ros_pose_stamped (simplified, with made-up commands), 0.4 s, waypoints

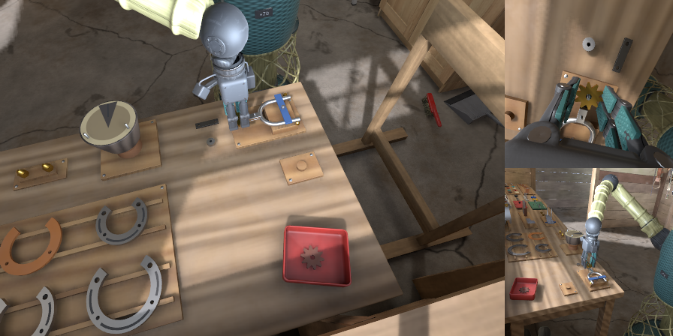R 620 -166 913, 0 0 -100, -100 -6 0, 41. Base. Camera 1060 -191 1452, -46 6 -88, 20 98 -4
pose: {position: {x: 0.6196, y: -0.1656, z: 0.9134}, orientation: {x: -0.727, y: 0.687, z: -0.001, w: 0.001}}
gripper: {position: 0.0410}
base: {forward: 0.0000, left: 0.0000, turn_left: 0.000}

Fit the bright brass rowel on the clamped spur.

pose: {position: {x: 0.6198, y: -0.1660, z: 0.9091}, orientation: {x: -0.727, y: 0.687, z: -0.001, w: 0.002}}
gripper: {position: 0.0312}
